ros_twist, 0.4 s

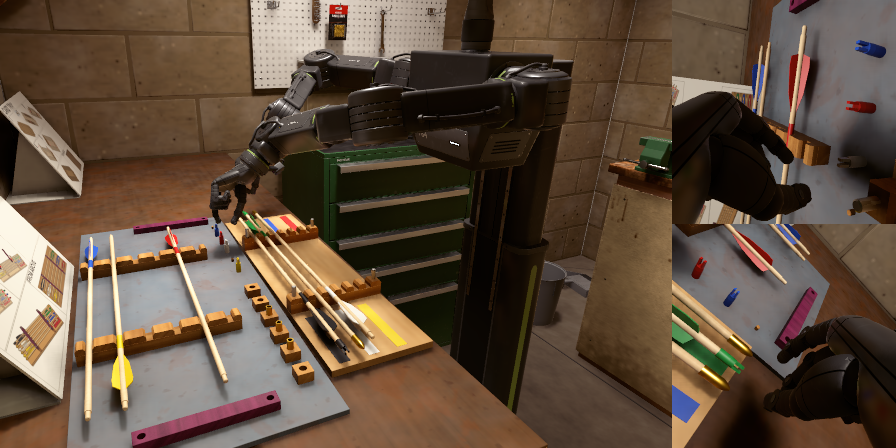R 481 -279 84, 0 0 -100, 100 1 0, 12, tips 13 36 105, 20 77 105, 5 43 106, -8 34 56, -18 33 50. L 588 -91 87, 25 43 -87, -87 49 0, 10, tips 13 -23 105, 13 -55 105, 5 -36 62, -8 -34 55, -18 -33 50. Base. Camera 782 861 445, -40 -84 -36, -91 42 1

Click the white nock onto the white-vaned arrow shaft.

right_twist: {linear: {x: 0.002, y: -0.007, z: -0.003}, angular: {x: 0.01, y: 0.00, z: 0.00}}
right_gripper: {position: 0.005}
right_thumb: {thumb_x: 0.000, thumb_y: 0.000, thumb_z: 0.000}
right_index: {index_x: 0.000, index_y: -0.021, index_z: -0.001}
right_middle: {middle_x: 0.000, middle_y: 0.000, middle_z: 0.000}
right_ring: {ring_x: 0.000, ring_y: 0.000, ring_z: 0.000}
right_little: {little_x: 0.000, little_y: 0.000, little_z: 0.000}
left_twist: {linear: {x: 0.002, y: -0.007, z: -0.002}, angular: {x: 0.01, y: 0.00, z: 0.00}}
left_gripper: {position: 0.010}
left_thumb: {thumb_x: 0.000, thumb_y: 0.000, thumb_z: 0.000}
left_index: {index_x: 0.000, index_y: 0.000, index_z: 0.000}
left_middle: {middle_x: 0.000, middle_y: 0.000, middle_z: 0.000}
left_ring: {ring_x: 0.000, ring_y: 0.000, ring_z: 0.000}
left_little: {little_x: 0.000, little_y: 0.000, little_z: 0.000}
cmd_vel: {linear: {x: 0.000, y: 0.000}, angular: {z: 0.000}}
